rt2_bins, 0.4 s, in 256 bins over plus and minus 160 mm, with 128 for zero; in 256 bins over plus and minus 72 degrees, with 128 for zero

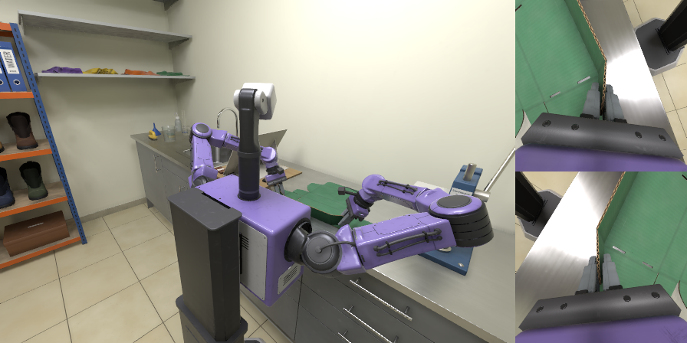R 450 -141 40, -3 44 -90, 77 58 26, 12. L 442 166 41, -1 -45 -89, -80 54 -26, 12. Base. Camera -376 -427 579, 68 63 -37, 68 -73 2

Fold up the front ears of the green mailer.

0 138 149 132 81 103 190 233 138 108 132 176 105 67 232 128 128 128
